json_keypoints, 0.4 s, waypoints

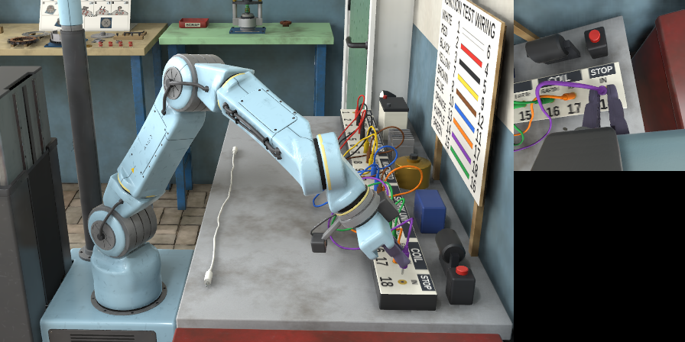R 583 -365 77, 65 -1 -76, -1 -100 1, 10. Base. Camera 412 -1302 597, -5 92 -38, 100 4 -1
{"arm": {"points": [504.6, -363.8, 168.2, 582.8, -349.6, 77.1, 582.6, -380.0, 77.2]}, "base": [0.0, 0.0, 0.000]}

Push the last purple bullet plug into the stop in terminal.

{"arm": {"points": [505.2, -362.6, 158.6, 583.4, -353.6, 67.5, 583.3, -373.6, 67.6]}, "base": [0.0, 0.1, 0.000]}
